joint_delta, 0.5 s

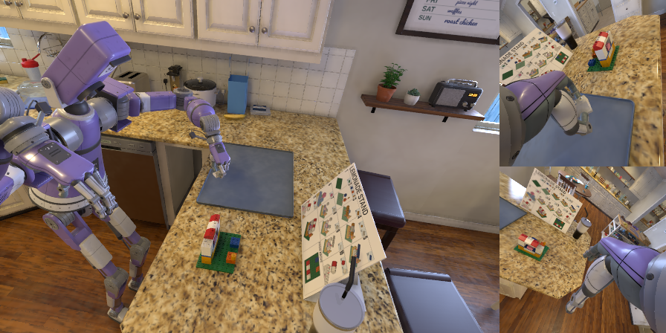R joints 104 71 -29 115 -93 113 -144, 382 -334 388, 0 0 -100, 100 0 0, 96, tips 15 -12 123, 21 106 124, 4 106 125, -13 107 122. L joints 93 63 -78 111 80 -51 8, 494 172 110, 1 -6 -100, -75 66 -5, 16, tips 17 -24 107, 18 -67 107, 7 -45 62, -10 -42 56. Torso joints 483. Base. Camera 781 -641 782, -15 80 -58, 97 24 8

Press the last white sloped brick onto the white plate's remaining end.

R500500500500501499500500 L545282487487269348908485t500492495i501509497m500500500r500499499 B500500500
